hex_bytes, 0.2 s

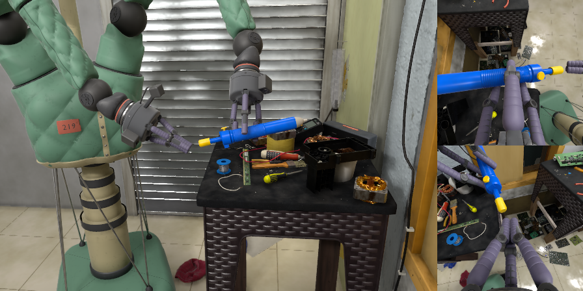R -85 325 826, 85 47 -22, -3 -38 -93, 2. L 53 303 842, -7 74 -67, -90 -33 -27, 41. Camera 495, -1 37 93, 100 3 0

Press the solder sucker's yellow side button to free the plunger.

800800800800800800FCC800800800800800800B20
